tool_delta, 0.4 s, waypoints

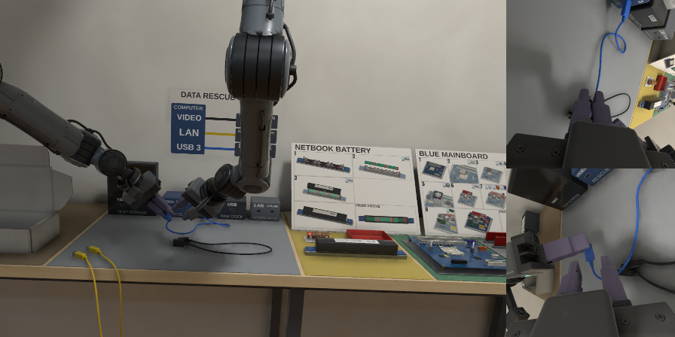R -174 309 933, -65 54 54, 71 69 16, 29. L -226 333 981, 63 71 31, 74 -67 4, 8. Base. Camera 411, 1 19 98, 100 -5 0

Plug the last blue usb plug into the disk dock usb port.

R500500500 L494509502491494515492 B500500500
